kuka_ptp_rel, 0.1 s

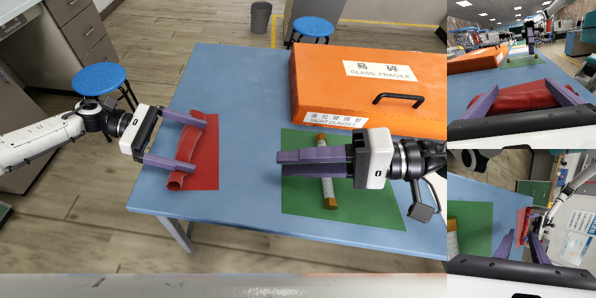R joints 16 80 -39 127 -49 33 -165, 363 -128 91, 22 88 -42, 6 42 91, 39. L joints 53 45 -74 77 -31 64 -101, 455 68 33, -14 -96 -26, -99 14 0, 128. Torso joints 301. Base. Head 0 55. Camera 142 0 459, 57 0 -82, 0 -100 0

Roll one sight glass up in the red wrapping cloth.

L: PTP_REL {A1 -0.02, A2 -0.30, A3 -0.05, A4 0.30, A5 -0.20, A6 -0.54, A7 0.27}
L: GRIP(128.0)
